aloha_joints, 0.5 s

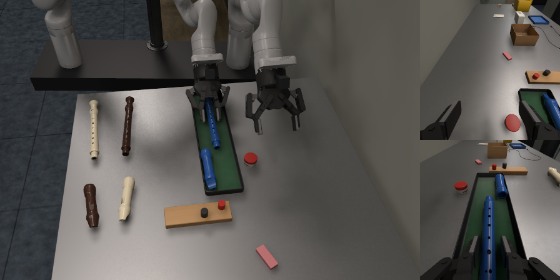R joints 65 51 -8 86 -96 -52 55, 492 206 877, 80 10 -59, 12 -99 0, 34. L joints 37 27 50 120 -129 17 115, 650 367 985, 77 12 -63, 15 -99 0, 85. Camera 1277 170 1649, -66 3 -75, 2 100 3
[0.647, 0.463, 0.880, 2.099, -2.247, 0.305, 2.011, 1.00, 1.140, 0.895, -0.136, 1.507, -1.673, -0.900, 0.963, 0.40]

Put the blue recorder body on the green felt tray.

[0.647, 0.463, 0.880, 2.099, -2.247, 0.305, 2.011, 1.00, 1.136, 0.848, -0.153, 1.509, -1.707, -0.920, 1.014, 0.40]
